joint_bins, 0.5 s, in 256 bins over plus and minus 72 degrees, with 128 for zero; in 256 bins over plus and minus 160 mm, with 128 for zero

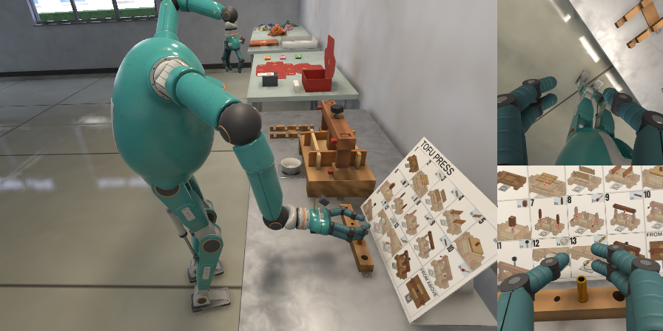R joints 53 84 -116 92 -51 -72 -100, 437 -609 841, 95 -31 -11, -31 -95 -1, 26, tips 0 -22 146, 12 21 146, -12 21 146. L joints -3 126 20 125 -57 75 -20, 310 331 1070, 1 0 -100, 51 -86 0, 56, tips 0 37 146, 12 -36 147, -12 -36 146. Torso joints 481. Base. Camera 0 -1159 1418, 20 84 -51, 96 -26 -5

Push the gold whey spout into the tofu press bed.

120 116 129 113 127 125 134 52 128 128 128 128 128 128 128 128 128 128 128 128 128 128 128 128 114 128 128 128 128 128 128 128 128 128 128 128 128 128
